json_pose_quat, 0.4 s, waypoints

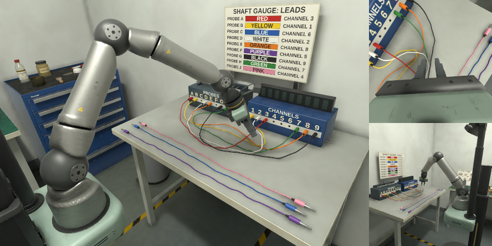R 607 -239 111, 30 -40 -87, -80 -60 -1, 22. Base. Camera -68 -597 557, 60 64 -47, 70 -71 -7
{"arm": {"position": [0.607, -0.239, 0.111], "rotation": [0.113, 0.864, -0.433, 0.232], "gripper": 0.022}, "base": [0.000, 0.000, 0.000]}

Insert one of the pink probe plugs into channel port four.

{"arm": {"position": [0.537, -0.369, 0.108], "rotation": [0.161, 0.750, -0.609, 0.202]}}
